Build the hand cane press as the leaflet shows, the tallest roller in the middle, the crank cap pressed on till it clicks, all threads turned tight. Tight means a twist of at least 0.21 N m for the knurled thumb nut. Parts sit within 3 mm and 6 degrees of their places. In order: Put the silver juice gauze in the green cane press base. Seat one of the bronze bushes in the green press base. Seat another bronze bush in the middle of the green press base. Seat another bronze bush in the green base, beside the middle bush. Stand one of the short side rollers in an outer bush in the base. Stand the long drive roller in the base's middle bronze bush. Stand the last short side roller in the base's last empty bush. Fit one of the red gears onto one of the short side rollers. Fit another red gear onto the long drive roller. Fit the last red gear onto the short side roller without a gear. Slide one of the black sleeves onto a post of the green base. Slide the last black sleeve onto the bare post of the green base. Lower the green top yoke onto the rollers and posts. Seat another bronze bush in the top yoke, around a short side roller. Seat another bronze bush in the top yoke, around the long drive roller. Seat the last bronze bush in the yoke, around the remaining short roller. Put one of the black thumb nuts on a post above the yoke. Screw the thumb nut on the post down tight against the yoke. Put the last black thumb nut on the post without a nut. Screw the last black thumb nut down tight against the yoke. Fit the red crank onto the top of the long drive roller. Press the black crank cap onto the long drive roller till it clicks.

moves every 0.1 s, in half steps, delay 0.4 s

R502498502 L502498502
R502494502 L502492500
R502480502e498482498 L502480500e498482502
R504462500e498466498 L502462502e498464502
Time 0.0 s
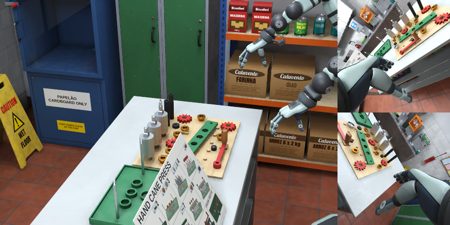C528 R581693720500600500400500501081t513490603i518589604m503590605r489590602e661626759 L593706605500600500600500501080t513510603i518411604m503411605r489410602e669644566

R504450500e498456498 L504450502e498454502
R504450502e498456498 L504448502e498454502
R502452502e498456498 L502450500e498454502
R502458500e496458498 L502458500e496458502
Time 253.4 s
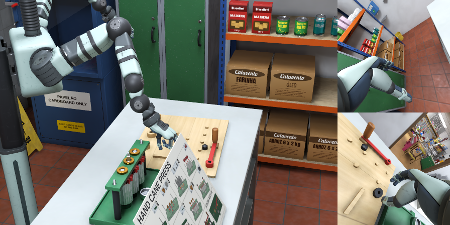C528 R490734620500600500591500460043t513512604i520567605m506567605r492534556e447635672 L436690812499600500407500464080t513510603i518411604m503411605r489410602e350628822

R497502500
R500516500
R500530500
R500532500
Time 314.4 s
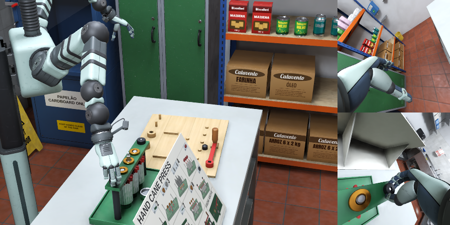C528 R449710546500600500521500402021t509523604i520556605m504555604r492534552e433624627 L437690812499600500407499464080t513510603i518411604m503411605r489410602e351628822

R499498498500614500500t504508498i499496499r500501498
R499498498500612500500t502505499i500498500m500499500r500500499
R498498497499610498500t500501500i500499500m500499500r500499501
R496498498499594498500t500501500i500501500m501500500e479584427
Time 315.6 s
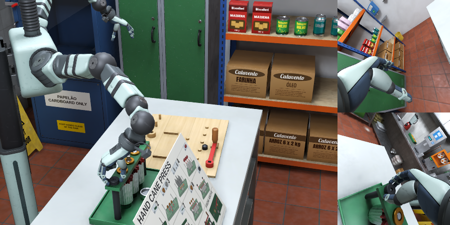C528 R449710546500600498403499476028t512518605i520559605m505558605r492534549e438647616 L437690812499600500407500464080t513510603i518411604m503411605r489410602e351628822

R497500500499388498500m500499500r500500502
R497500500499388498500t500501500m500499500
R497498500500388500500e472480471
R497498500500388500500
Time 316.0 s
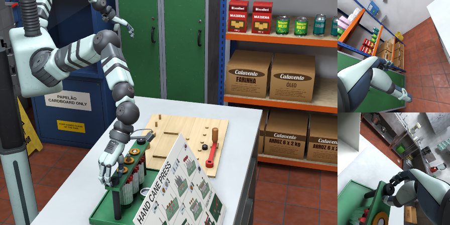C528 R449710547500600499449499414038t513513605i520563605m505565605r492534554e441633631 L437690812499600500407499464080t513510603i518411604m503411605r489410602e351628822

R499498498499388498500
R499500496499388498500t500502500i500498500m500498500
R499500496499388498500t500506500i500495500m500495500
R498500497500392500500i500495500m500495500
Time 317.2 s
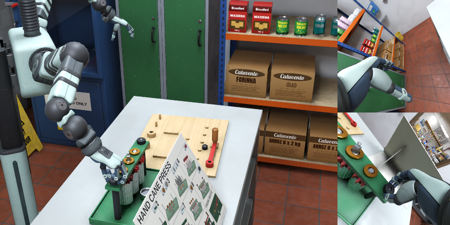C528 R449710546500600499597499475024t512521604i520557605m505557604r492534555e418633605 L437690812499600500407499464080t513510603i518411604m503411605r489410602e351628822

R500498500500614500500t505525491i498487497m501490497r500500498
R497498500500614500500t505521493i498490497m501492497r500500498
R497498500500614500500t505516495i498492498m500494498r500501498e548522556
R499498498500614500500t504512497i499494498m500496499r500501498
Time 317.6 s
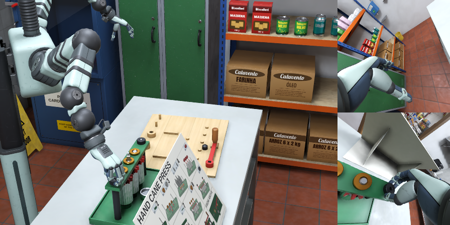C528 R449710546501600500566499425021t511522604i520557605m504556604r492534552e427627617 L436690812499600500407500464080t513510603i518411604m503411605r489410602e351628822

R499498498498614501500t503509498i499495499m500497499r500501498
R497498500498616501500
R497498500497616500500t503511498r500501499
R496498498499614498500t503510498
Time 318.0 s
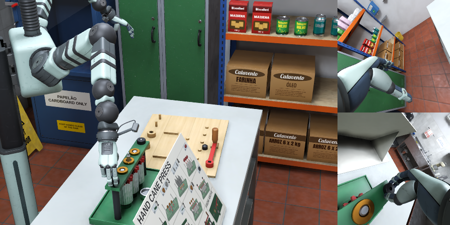C528 R449710546501600500490500400022t512522604i520557605m505556604r492534549e438627632 L436690812499600500407500464080t513510603i518411604m503411605r489410602e351628822

R496498498500610500500t501504500i500498500m500499500
R497498500500606500500t500500499i500501500m500501500r500499501
R497498500499576498500t501500500
R496498501499536498500t501499500i500501500m500501500
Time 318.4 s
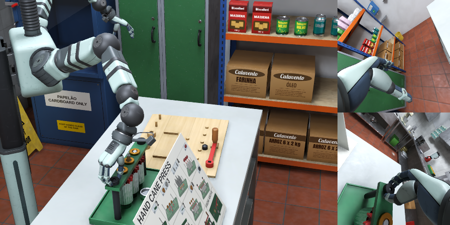C528 R449710546500600498420499439023t512521605i520557605m505556605r492536547e441635628 L437690812499600500407499464080t513510603i518411604m503411605r489410602e351628822

Ri500502500m500501500
R495496504500502500500t501498500i500503500m500503500
R497496502t501495499i500505500m500505500r500500502
Rr500499504
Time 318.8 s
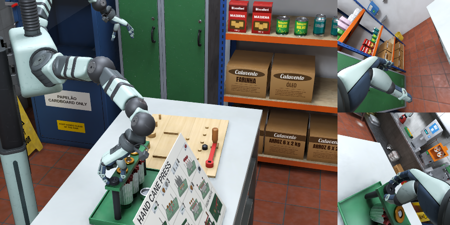C528 R449710546500600498400500497027t511519604i520558605m505558605r492535548e437649614 L437690812499600500407500464080t513510603i518411604m503411605r489410602e350628822

Rt500497500r500499505
Rt500500501r500499505
hold
R497498502500498500500t500502500r500500502
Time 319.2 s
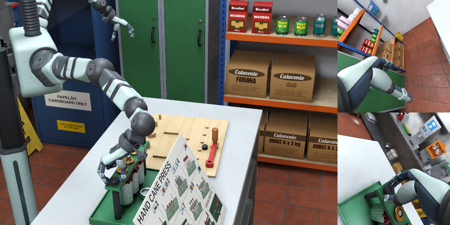C528 R449710546500600498400500499033t512515604i520562605m506561605r492535549e436650613 L437690812499600500407499464080t513510603i518411604m503411605r489410602e351628822

R500498503500468500500
R500498503500426500500
R498496504500400500500
R496496505498392501500
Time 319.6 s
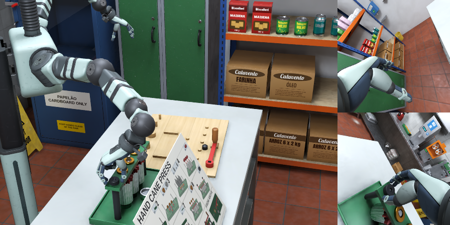C528 R449710546500600498400500499036t512514605i520563606m506563605r492533554e436651612 L437690812499600500407500464080t513510603i518411604m503411605r489410602e351628822

R497496502499388498500
R497498500499388498500e499454551
R496500498500388500500
R497500500500388500500
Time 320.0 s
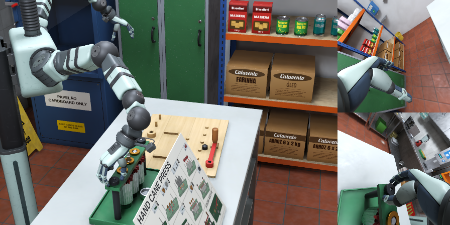C528 R449710546500600499415499447035t513515604i520563606m506563605r492534555e439639623 L437690812499600500407499464080t513510603i518411604m503411605r489410602e351628822

R500498500499388498500
R499498498499390498500e466490456
R498498497499388498500
R498498497499388498500i500499500
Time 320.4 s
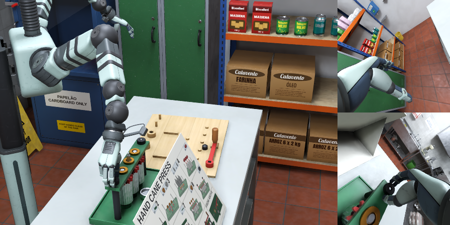C528 R449710547500600499482499402035t513515604i520563606m506563605r492534555e439629633 L436690812499600500407499464080t513510603i518411604m503411605r489410602e351628822

R499500498500388500500t500504500i500496500m500497501
R499500498500388500500t500505500i500494500m500496501
R497500500500416500500i500494500m500495500
R498502501500460500500t500502500i500495500m500495500
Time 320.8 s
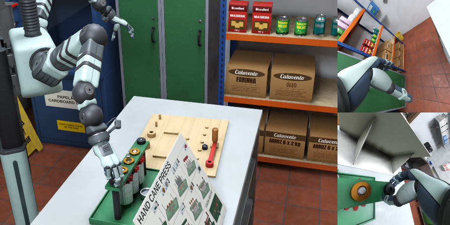C528 R449710547500600499560499420035t513515604i520563606m506563605r492534555e431625624 L437690812499600500407499464080t513510603i518411604m503411605r489410602e351628822

Rt501513497i499493498m500493498
Rt503529489i498486495m499487494r500500498
R498498501500530500500t505539481i498481492m499483491
R499498498502572499500t505535484i498484494m499486493r500500497
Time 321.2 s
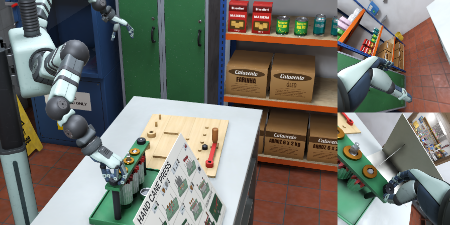C528 R449710546501600499597499474027t513519605i520558606m505559605r492534555e419632606 L436690812499600500407500464080t513510603i518411604m503411605r489410602e351628822

R498496501500600500500t505533485e568462589
R498498501500610500500t504530488i497486496m500488495r500500498
R500498500500614500500t504524491i498488496m500490496r500500498
R497498500500614500500t504520494i498490498m500492498r500500498
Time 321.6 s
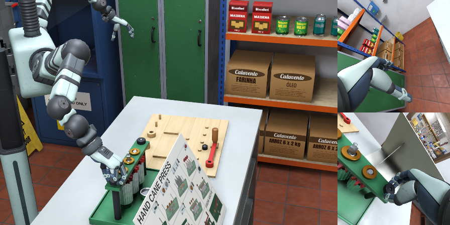C528 R449710546500600500592500461021t512522604i521555605m505555604r492534553e419632607 L436690812499600500407500464080t513510603i518411604m503411605r489410602e351628822

R496498498498614501500t504516496i498492498m500494498r500500498
R496498498498614501500t504512498i498494499m500495499r500501498
R496498498497616500500t503509498i499495499m500497499r500501498
R497498500499616498500t502508498
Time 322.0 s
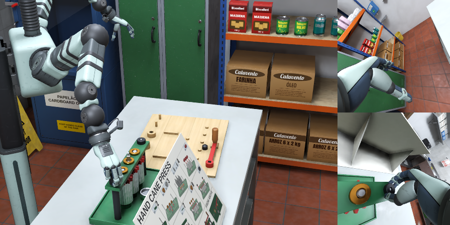C528 R449710546501600500537500407022t511522604i521556605m505556604r492534551e432626625 L437690812499600500407499464080t513510603i518411604m503411605r489410602e351628822

R497498500500614500500t502508498i499495499m500498499r500501499
R496498498500614500500m500497499
R496498501498610501500t501504499i500498499m500499499
R496498501500606500500t500501500i500501500m500500501r500499500
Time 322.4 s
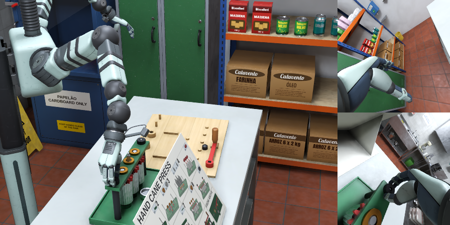C528 R449710546500600499456499410023t513521605i520557606m505556605r492535548e440630633 L437690812499600500407499464080t513510603i518411604m503411605r489410602e351628822

R496498501500586500500t501500500m500501500
R496496501500546500500t501499500i500501500m500501500e482542461
R497496502499494498500i500501500
R498496504499444498500t501499500i500502500m500502500
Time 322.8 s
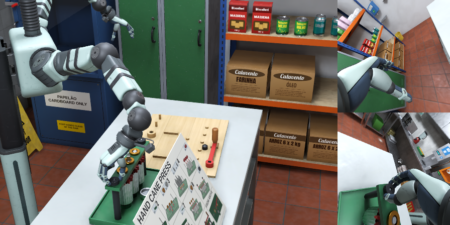C528 R449710546500600498405499469024t512520604i520557605m505557605r492535548e439641622 L437690812499600500407500464080t513510603i518411604m503411605r489410602e351628822

R498496504500410500500t501496500i500506500m500505500r500500501
R498498504500396500500i500505500m500505500r500500504
R496498501500390500500t500497500r500499505e520452578
R496498498500388500500r500499505
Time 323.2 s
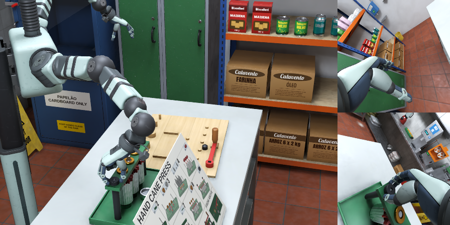C528 R449710546500600498401500488028t513518605i520559605m505558605r492534548e437648614 L437690812499600500407500464080t513510603i518411604m503411605r489410602e351628822

R497500500499390498500r500500504
R497500500499390498500
R497498500499388498500
R497498500499388498500r500500501
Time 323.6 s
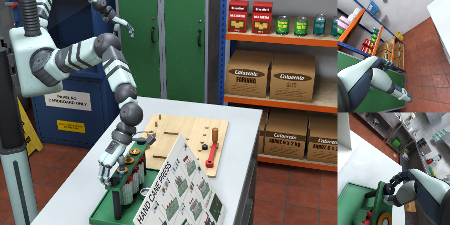C528 R449710547500600499438499422036t513515605i520564606m505563605r492534552e441635630 L437690812499600500407499464080t513510603i518411604m503411605r489410602e351628822

R499498498499388498500
R498498497499388498500e449504418
R498500497500388500500t500503500i500497500m500498500
R499500498500388500500t500505500i500494500m500495500
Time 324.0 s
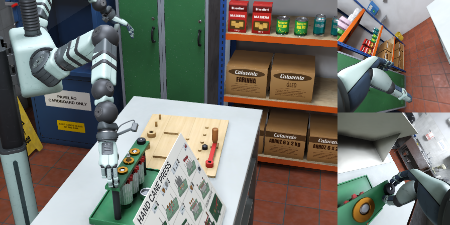C528 R449710547500600500514499401037t513515605i520564606m505563605r492534555e440629633 L437690812499600500407499464080t513510603i518411604m503411605r489410602e351628822

R499500498500400500500t500505500
R497502500500440500500t500505500i500494500m500495500
R498500501t500504500m500496500
R501498504t500508498i499495499m500497499
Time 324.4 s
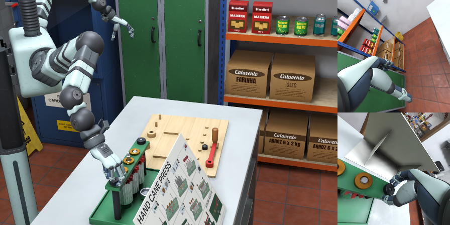C528 R449710546500600499582499443034t513516605i520563606m505563605r492534555e429629617 L436690812499600500407500464080t513510603i518411604m503411605r489410602e351628822

R500498503500516500500t501520494i499490497m500492497r500500498
R498498501500556500500t503527490i498487495m500490495
R499498498500592500500t504525491i498488496r500500497
R498498501500608500500t504527490i498486496m500489496
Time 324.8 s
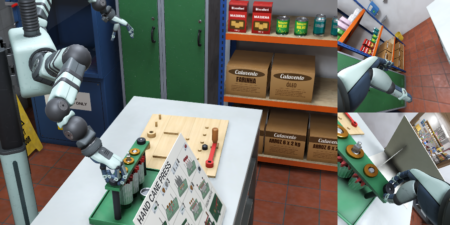C528 R449710546500600500597500476025t513519605i520558606m505557605r492534555e420635605 L436690812499600500407500464080t513510603i518411604m503411605r489410602e351628822

R498498501499612498500t504528490i498486496m499489496r500500498
R497498500500612500500t504526491i498487496r500500498
R497498500500614500500t505521493i498489497m500491497r500500498
R496498498498614501500t505517495i498491498m500493498r500500498
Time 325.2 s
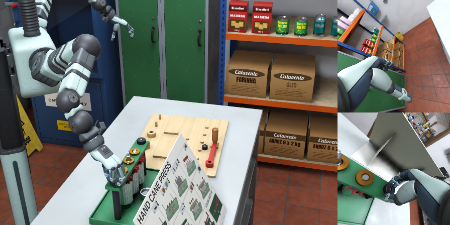C528 R449710546500600500576500435022t512521604i520556605m505556604r492534553e427630614 L436690812499600500407500464080t513510603i518411604m503411605r489410602e351628822

R496498498498614501500t504513497i499493498m501495499r500500498
R497498500500614500500t503511497i499494498m500496499r500501498
R496498498499614498500t502508498i499494498m500497499r500501498
R496498498497614500500t502507498i499495499m500498499
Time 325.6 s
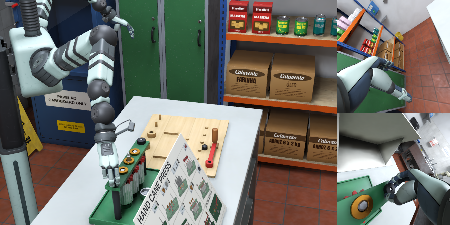C528 R449710546501600500505500400022t512522604i520556605m505556605r492534551e438629632 L437690812499600500407499464080t513510603i518411604m503411605r489410602e351628822

R497498500498614501500t502505499i499497499
R497496500500608500500t501502500i500499500m501500500r500500501
R497496500502598499500t500501500i500501500m500501500
R496496501502564499500t501500500i500501500
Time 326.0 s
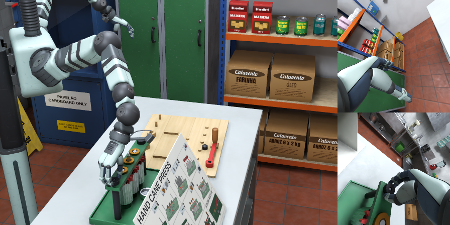C528 R449710546501600499430499429023t512520604i520556605m505556605r492535548e441634631 L437690812499600500407500464080t513510603i518411604m503411605r489410602e351628822

R494496502500526500500t501500500i500501500m500501500
Rt501500500i500502500m500501500
Rt501498500i500504500m500504500
Rt501495500i500506500m500505500r500499502
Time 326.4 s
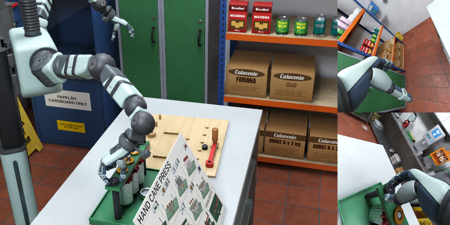C528 R449710546500600499400500494026t512519604i521557605m505558605r492535549e437647615 L437690812499600500407500464080t513510603i518411604m503411605r489410602e351628822

Rr500499504
R496500498t500498500r500499505
Rm500501500r500500504
Rt500501500r500500503
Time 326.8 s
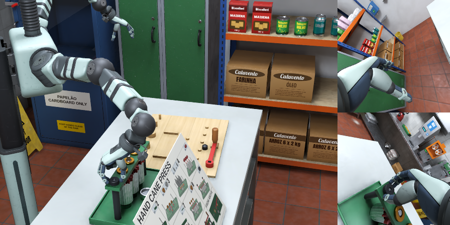C528 R449710547499600498400499499030t512517605i520560605m505560605r492535549e436650613 L437690812499600500407499464080t513510603i518411604m503411605r489410602e351628822

hold
hold
hold
hold
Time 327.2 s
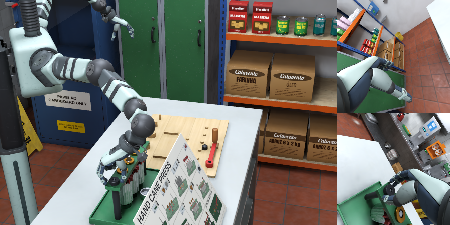C528 R449710546499600499400499499037t513514605i520564605m505563605r492534554e436651612 L437690812499600500407500464080t513510603i518411604m503411605r489410602e351628822

R498498501500494500500
R500500503500460500500
R500498503499424498500
R498496504499402498500
R495496504500394500500e522444581
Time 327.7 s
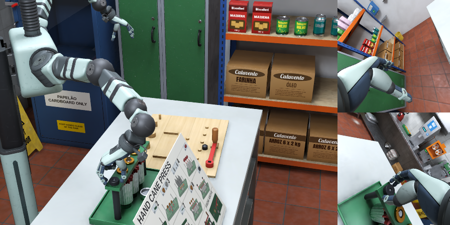C528 R449710546499600499400499499036t513515605i520564605m505563605r492534555e436651612 L437690812499600500407499464080t513510603i518411604m503411605r489410602e351628822

R496498501498390501500
R497500500500388500500
R497498500500388500500
R497498500499388498500
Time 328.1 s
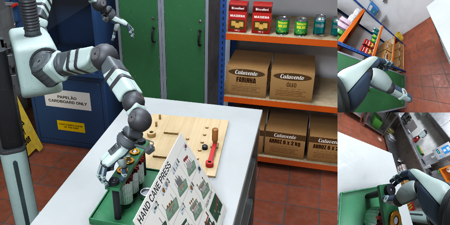C528 R449711546500600499412500453036t513515605i520564605m505563605r492534555e440639623 L437690812499600500407499464080t513510603i518411604m503411605r489410602e351628822

R497498500499388498500
R497498500499388498500e464488447
R499498498499388498500
R500500497500388500500t500501500i499499500
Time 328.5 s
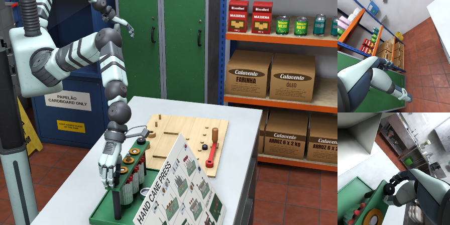C528 R449711546500600499474499403036t513515605i520564605m505563605r492534555e442632635 L437690812499600500407499464080t513510603i518411604m503411605r489410602e351628822

R499500496500388500500t500505500i499495500m500496500
R498500497500388500500m500495500
R497500500500420500500t500505500i500495500m500495500
R498502501500464500500t500505500i500495500m500495500
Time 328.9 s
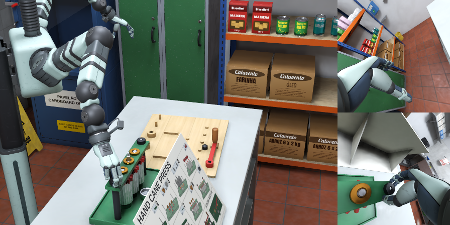C528 R449710547500600499553499415036t513515605i520564605m505563605r492534555e434628625 L436690812499600500407500464080t513510603i518411604m503411605r489410602e351628822

Rt500506499i500497499m500498499
R501498504500502500500t502523492i499489497m499491496r500500498
R498498501502534499500t504536483i498482494m499485493
R499498498502576499500t505534484i498483494r500500497
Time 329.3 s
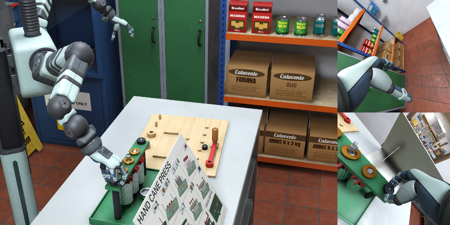C528 R449711546500600499596499472028t513519605i520560605m505559605r492534555e421635606 L436690812499600500407500464080t513510603i518411604m503411605r489410602e351628822

R500498500500604500500t504533485i498483494
R500498500500612500500t504530487i498484495m500487495r500500498
R500498500500612500500t503526490i498487496m500489496r500500498
R499498498500614500500t504521493i498489497m500491497r500500498
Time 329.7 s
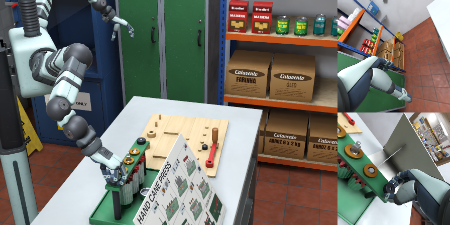C528 R449711546500600500594499467022t512522604i520557605m505556604r492534554e422634607 L436690812499600500407499464080t513510603i518411604m503411605r489410602e351628822

R496498498498614501500t505517495i498492498m500494498r500500498
R496498498498614501500t505513497i498494499m501495499r500500498e536526538
R496498498497614500500t504511498i498495499m501497500r500501498
R498498497497616500500t503510498r500501498
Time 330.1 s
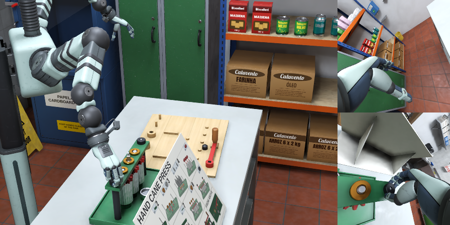C528 R449711546501600500544500410021t511522604i521556605m505556604r492534552e435628626 L437690813499600500407499464080t513510603i518411604m503411605r489410602e351628822

R496498498500616500500i499495499m500497499
R496498498500614500500t503509498i499496499r500501499
R496498498499608498500t501504499i500498499m500499499
R496498498497602500500t500501500i500501500m500501500r500500501
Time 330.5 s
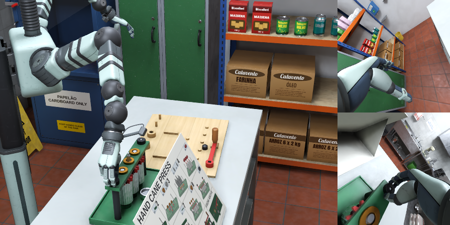C528 R449711546500600499465499406023t512521604i520557605m505556605r492534549e442632634 L437690812499600500407500464080t513510603i518411604m503411605r489410602e351628822

R496496498500584500500t501500500r500499501
R497496500500546500500t501500500i500501500m500501500
R498498501500500500500t501500500i500502500m500501500
R498498504500452500500t501499500i500503500m500502500
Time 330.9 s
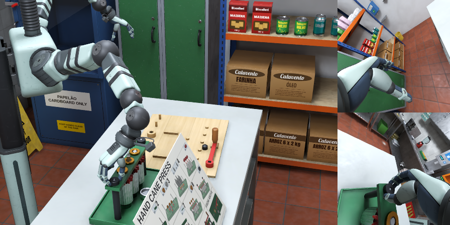C528 R449711546500600499408500461024t512520605i520557605m505556605r492535548e439641622 L437690812499600500407499464080t513510603i518411604m503411605r489410602e350628822

R499496506500418500500t501495499i500506500m500506500r500500501
R496496505499398498500t501495499m500506500r500500504
R495498504499392498500t500497500i500503500m500504500r500499505e522448581
R496498501500390500500r500500505
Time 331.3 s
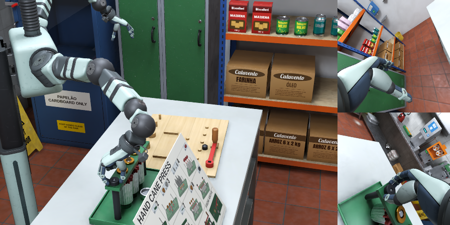C528 R449711546499600499400499494027t512518605i520558605m505558605r492534549e436649613 L437690812499600500407500464080t513510603i518411604m503411605r489410602e351628822

R497500500500388500500t500501500r500500503
R499500498499388498500t500501500r500500502
R497498500499388498500
R497498500499388498500
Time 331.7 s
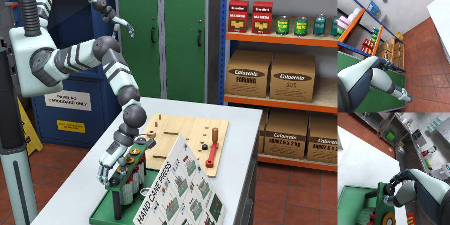C528 R449710546500600499427499432037t513514604i520564605m505564605r492534552e441636629 L437690812499600500407499464080t513510603i518411604m503411605r489410602e351628822

R498498497499388498500
R498498497499388498500
R498500497500388500500t500502500i500499500m500499500
R499500496500388500500t500505500i500495500m500495500
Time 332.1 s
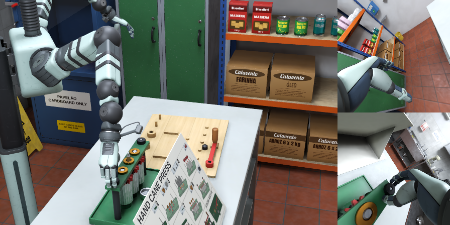C528 R449711547500600499500499400037t513515604i520564605m505564605r492534555e440630634 L437690812499600500407499464080t513510603i518411604m503411605r489410602e351628822

R499500498500394500500
R498502501500432500500t500504500i500495500m500495500
Rt500504500i500495500m500495500
Rt500504500
